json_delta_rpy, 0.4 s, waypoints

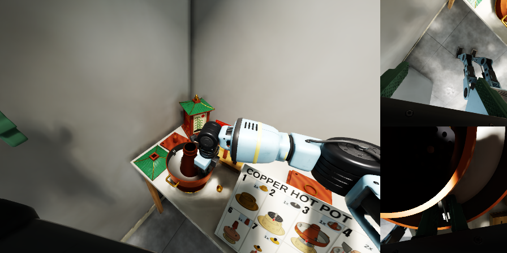R 465 16 127, 1 1 -100, 90 -44 1, 18. L 240 399 466, 0 0 -100, 0 -100 0, 110. Base. Camera 146 17 613, 77 16 -62, 20 -98 0

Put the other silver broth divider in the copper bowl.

{"right": {"position": {"x": 5.4, "y": -7.3, "z": 61.2}, "grip": 0.19}, "left": {"position": {"x": 0.2, "y": 0.2, "z": 0.1}}, "base": {"forward": -0.1, "left": 0.0, "turn_left": 0.0}}
